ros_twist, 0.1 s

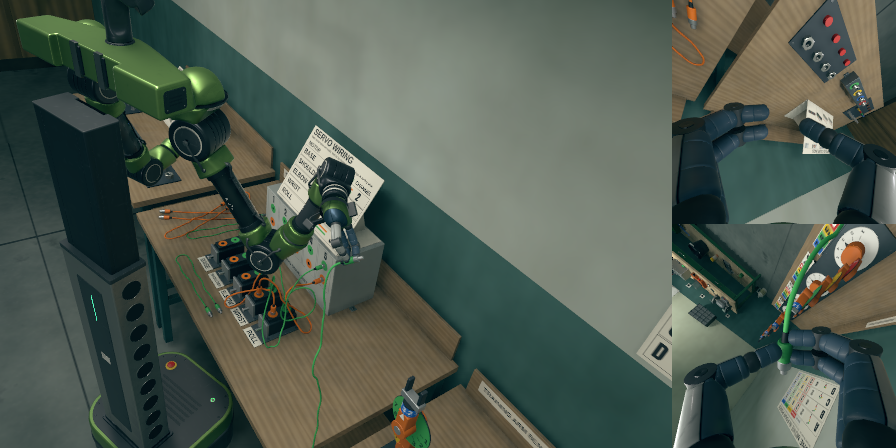R 50 -733 633, -40 -67 -63, 78 11 -61, 6, tips 0 -10 125, 12 12 130, -12 12 130. L 572 420 345, 33 42 -85, -37 88 29, 30, tips 0 24 129, 12 -23 131, -12 -23 131. Base. Camera -696 -1148 1359, 69 43 -59, 59 -80 11

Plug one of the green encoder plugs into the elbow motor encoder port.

right_twist: {linear: {x: 0.119, y: 0.015, z: 0.090}, angular: {x: 0.12, y: 0.60, z: 0.31}}
right_gripper: {position: 0.000}
right_thumb: {thumb_x: 0.000, thumb_y: 0.000, thumb_z: 0.000}
right_index: {index_x: 0.000, index_y: 0.000, index_z: 0.000}
right_middle: {middle_x: 0.000, middle_y: 0.000, middle_z: 0.000}
left_twist: {linear: {x: 0.000, y: 0.000, z: 0.000}, angular: {x: 0.00, y: 0.00, z: 0.00}}
left_gripper: {position: 0.030}
left_thumb: {thumb_x: 0.000, thumb_y: 0.000, thumb_z: 0.000}
left_index: {index_x: 0.000, index_y: 0.000, index_z: 0.000}
left_middle: {middle_x: 0.000, middle_y: 0.000, middle_z: 0.000}
cmd_vel: {linear: {x: 0.000, y: 0.000}, angular: {z: 0.00}}
